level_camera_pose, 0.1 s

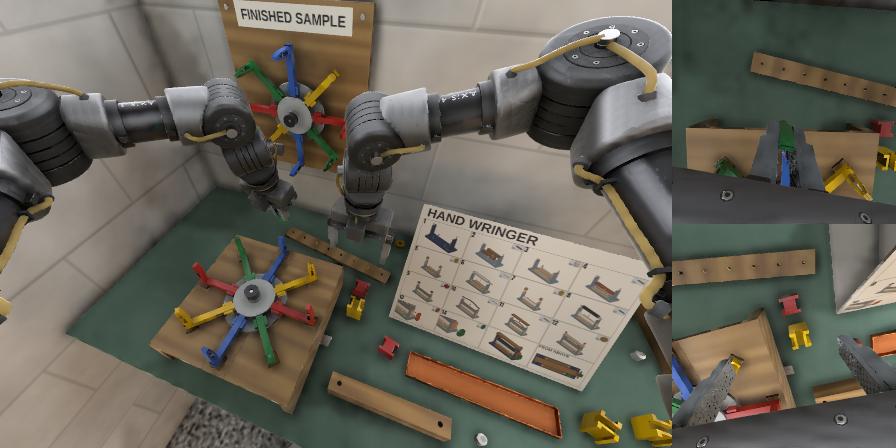R 47 474 364, -1 100 -2, 93 0 -38, 103. L -134 470 472, 12 97 22, 86 1 -50, 11. Base. Head 0 47. Camera 669, 0 73 68, 100 0 0
R512619341499600498593500462103 L467617368512597522586501450011 B500500500 E500500

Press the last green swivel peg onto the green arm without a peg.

R518618342500600500583500445110 L467615355513597521584500446000
